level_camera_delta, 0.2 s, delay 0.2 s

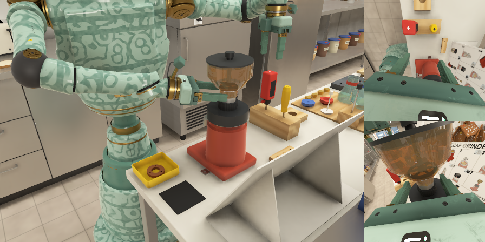R 98 331 767, 98 17 13, 13 0 -99, 75. L 294 273 949, 0 100 -3, 36 -2 -93, 72. Base. Camera 1374, -2 49 87, 100 3 0

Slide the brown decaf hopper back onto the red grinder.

R428487491500500500500 L500500500 B500500500
